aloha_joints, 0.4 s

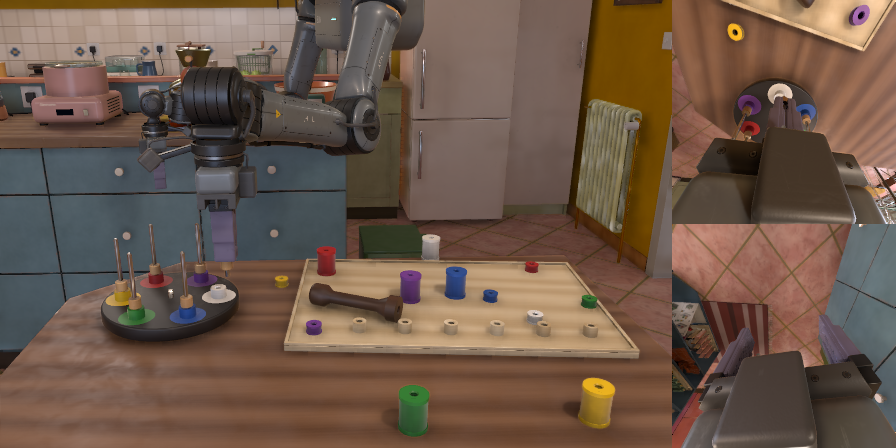R joints 11 0 2 89 0 -100 -2, 497 -261 838, 0 0 -100, 0 -100 0, 94. L joints 20 26 33 78 27 -111 100, 413 648 951, 0 0 -100, 24 97 0, 5. Torso joints 499. Base. Camera 483 1438 1247, -26 -91 -31, -96 28 -1
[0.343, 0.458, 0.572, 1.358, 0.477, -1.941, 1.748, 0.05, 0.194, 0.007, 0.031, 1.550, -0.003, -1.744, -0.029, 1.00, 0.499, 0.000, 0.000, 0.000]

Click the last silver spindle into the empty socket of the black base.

[0.366, 0.441, 0.548, 1.328, 0.484, -1.910, 1.762, 0.00, 0.194, 0.006, 0.032, 1.550, -0.003, -1.744, -0.030, 1.00, 0.499, 0.000, 0.000, 0.000]
